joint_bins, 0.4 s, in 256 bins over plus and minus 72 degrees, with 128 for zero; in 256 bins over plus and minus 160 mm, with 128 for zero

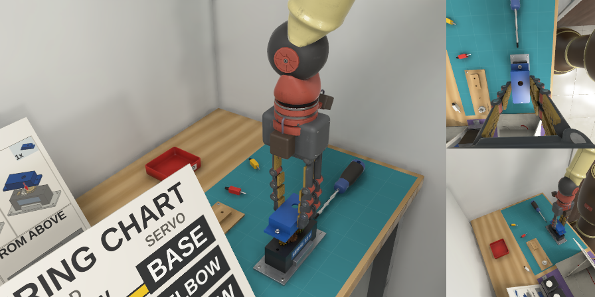R joints -4 13 38 105 0 24 -81, 487 30 107, -1 0 -100, -100 8 1, 41. Torso joints 269. Camera 238 565 613, 49 -68 -55, -83 -56 -5

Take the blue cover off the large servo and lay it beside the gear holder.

128 129 125 124 128 134 143 61 128
